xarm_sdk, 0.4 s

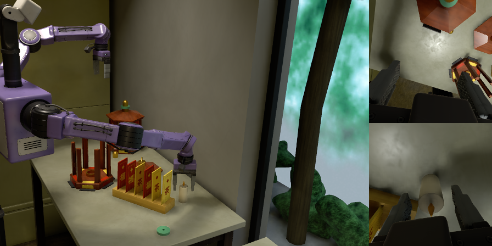R 591 -404 69, 0 0 -100, 77 -64 0, 66. L 581 260 437, 0 0 -100, 0 -100 0, 94. Base. Camera -452 -1529 885, 64 70 -32, 75 -66 5
right.set_servo_cartesian([590.7, -403.7, 68.6, 179.9, 0.2, 50.2])
right.set_gripper_position(596)
left.set_servo_cartesian([580.6, 259.5, 436.8, 179.9, 0.2, 0.0])
left.set_gripper_position(850)
base.move(0.0, 0.0, 0.0)

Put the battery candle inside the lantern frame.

right.set_servo_cartesian([590.7, -403.7, 68.0, 179.8, 0.2, 50.2])
right.set_gripper_position(307)
left.set_servo_cartesian([580.3, 259.6, 437.0, 179.9, 0.2, 0.0])
